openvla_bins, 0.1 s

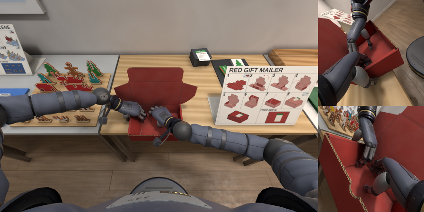R -21 72 702, -21 29 93, -55 -83 13, 52, tips 15 13 124, 21 80 125, 4 80 125, -13 80 122, -27 83 109. L -121 76 703, 6 56 82, -100 6 4, 45, tips 15 -19 125, 21 -79 125, 4 -79 125, -12 -77 122, -27 -78 109. Base. Head 0 56. Camera 1448, 0 -57 -82

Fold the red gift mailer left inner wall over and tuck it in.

128 128 128 128 128 128 155 128 128 128 128 128 128 128 128 128 128 128 128 128 128 128 127 128 128 128 128 129 113 128 127 128 128 128 128 128 128 128 128 128 128 128 129 128 128 128 128 128 128
